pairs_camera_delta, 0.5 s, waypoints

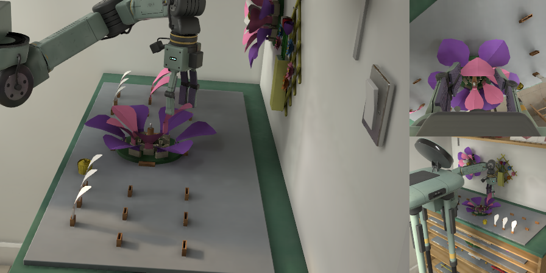R -61 -79 1556, -8 92 38, -48 30 -82, 69. Base. Camera 695, 8 -92 -39

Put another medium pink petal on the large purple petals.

position x=-2 y=+25 z=+25 rotation rx=-0.1 ry=+0.6 rz=+0.2 grip=-1 | base forward=+0 left=+0 turn_left=+0.0
